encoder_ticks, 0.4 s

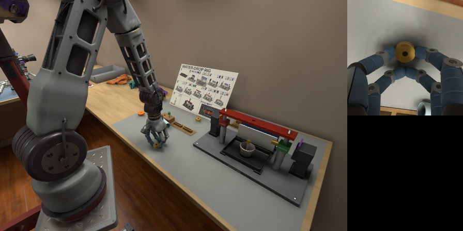R joints -31 29 137 0 14 -95, 618 194 779, 0 0 -100, -59 80 0, 25, tips 19 -20 146, 18 21 146, -18 6 141, -18 -6 141. Torso joints 353. Base. Camera 489 -401 1291, 30 80 -52, 92 -38 -6
1691,2376,3609,2053,2202,962,25,19,-20,146,18,21,146,-18,6,141,-18,-6,141,353,0,0,2048

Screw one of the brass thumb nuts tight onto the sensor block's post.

1719,2252,3586,2051,2348,921,10,19,-2,139,18,-4,137,-18,-3,137,-18,2,137,353,0,0,2048
